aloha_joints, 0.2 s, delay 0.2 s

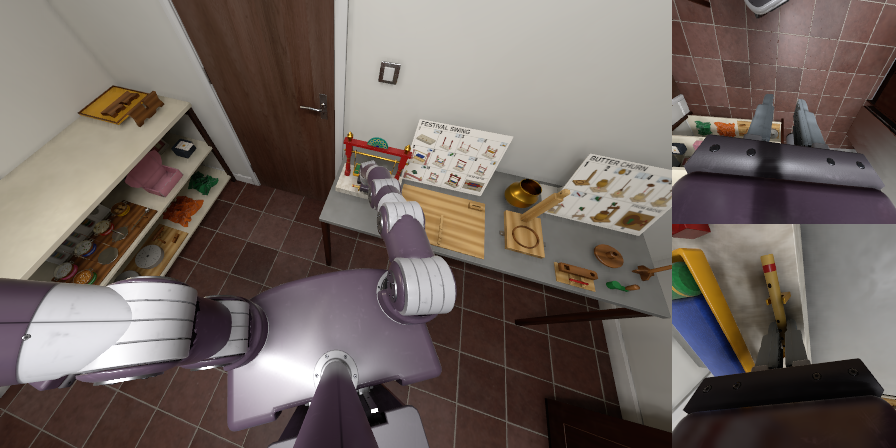R joints 9 103 6 22 -11 34 -61, 629 -306 61, 25 -15 -96, -83 48 -29, 11. L joints 85 2 20 124 0 33 -30, 83 466 412, 0 1 -100, -82 57 1, 30. Torso joints 965. Base. Camera 4 -13 981, 45 -10 -89, -21 -98 0
[1.492, 0.032, 0.350, 2.170, -0.002, 0.582, -0.526, 0.32, 0.162, 1.797, 0.113, 0.379, -0.195, 0.586, -1.060, 0.11, 0.965, 0.000, 0.000, 0.000]

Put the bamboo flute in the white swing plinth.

[1.489, 0.031, 0.350, 2.171, -0.003, 0.582, -0.523, 0.32, 0.154, 1.675, 0.274, 0.424, -0.310, 0.443, -0.941, 0.00, 0.965, 0.000, 0.000, 0.000]
